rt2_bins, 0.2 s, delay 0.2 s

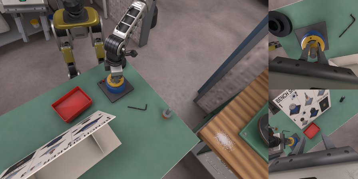R 480 -102 334, 57 -4 -82, -6 -100 0, 56. L 532 147 96, 0 0 -100, 100 -7 0, 26. Camera 947 69 741, -45 20 -87, 26 96 9

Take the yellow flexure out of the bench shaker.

0 128 128 128 128 128 128 126 128 128 140 128 128 128 255
